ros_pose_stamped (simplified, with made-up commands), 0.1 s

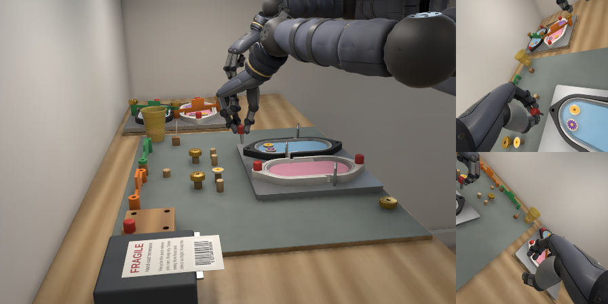R 519 -371 146, 0 0 -100, 97 26 0, 34, tips 15 22 124, 24 71 126, 6 71 125, -10 40 66, -22 39 60. L 571 -34 98, 0 0 -100, -74 68 0, 8, tips 15 -34 125, 24 -58 125, 7 -58 126, -10 -43 56, -22 -42 51. Base. Camera 682 869 360, -8 -94 -33, -99 10 -3
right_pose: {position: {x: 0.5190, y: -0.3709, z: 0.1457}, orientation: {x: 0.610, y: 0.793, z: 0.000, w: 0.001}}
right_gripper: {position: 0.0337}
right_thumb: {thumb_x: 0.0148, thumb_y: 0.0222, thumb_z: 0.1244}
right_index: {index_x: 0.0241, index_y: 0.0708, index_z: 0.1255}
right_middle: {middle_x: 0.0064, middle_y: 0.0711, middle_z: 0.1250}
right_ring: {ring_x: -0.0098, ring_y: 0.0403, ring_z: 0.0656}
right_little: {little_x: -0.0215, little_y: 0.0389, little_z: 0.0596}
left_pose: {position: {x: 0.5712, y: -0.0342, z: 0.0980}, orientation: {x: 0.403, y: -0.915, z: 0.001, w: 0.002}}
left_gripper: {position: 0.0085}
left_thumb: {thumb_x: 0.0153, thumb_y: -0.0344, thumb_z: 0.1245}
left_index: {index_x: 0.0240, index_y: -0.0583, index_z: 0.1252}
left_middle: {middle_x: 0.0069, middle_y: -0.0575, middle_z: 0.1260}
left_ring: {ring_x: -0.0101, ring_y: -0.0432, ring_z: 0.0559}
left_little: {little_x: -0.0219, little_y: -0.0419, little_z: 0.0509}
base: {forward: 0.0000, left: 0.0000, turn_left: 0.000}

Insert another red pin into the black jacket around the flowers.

right_pose: {position: {x: 0.5190, y: -0.3706, z: 0.1457}, orientation: {x: 0.610, y: 0.793, z: 0.000, w: 0.001}}
right_gripper: {position: 0.0336}
right_thumb: {thumb_x: 0.0150, thumb_y: 0.0222, thumb_z: 0.1240}
right_index: {index_x: 0.0241, index_y: 0.0709, index_z: 0.1255}
right_middle: {middle_x: 0.0065, middle_y: 0.0710, middle_z: 0.1250}
right_ring: {ring_x: -0.0098, ring_y: 0.0404, ring_z: 0.0652}
right_little: {little_x: -0.0212, little_y: 0.0390, little_z: 0.0591}
left_pose: {position: {x: 0.5551, y: -0.0536, z: 0.0978}, orientation: {x: 0.383, y: -0.924, z: 0.001, w: 0.002}}
left_gripper: {position: 0.0000}
left_thumb: {thumb_x: 0.0170, thumb_y: -0.0563, thumb_z: 0.1165}
left_index: {index_x: 0.0222, index_y: -0.0483, index_z: 0.1218}
left_middle: {middle_x: 0.0058, middle_y: -0.0454, middle_z: 0.1199}
left_ring: {ring_x: -0.0102, ring_y: -0.0434, ring_z: 0.0557}
left_little: {little_x: -0.0216, little_y: -0.0419, little_z: 0.0509}
